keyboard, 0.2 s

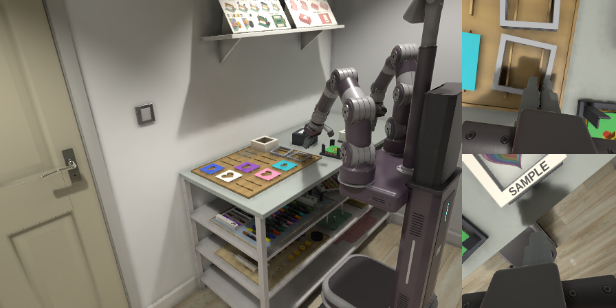R 723 531 1554, -3 99 10, 98 1 21, 0. L 351 566 1466, -26 92 31, 76 0 65, 7. Base. Camera 1445, -3 37 93, 100 8 0

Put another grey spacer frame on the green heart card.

L> a35 f7 s10 k2 e1 l1 z2
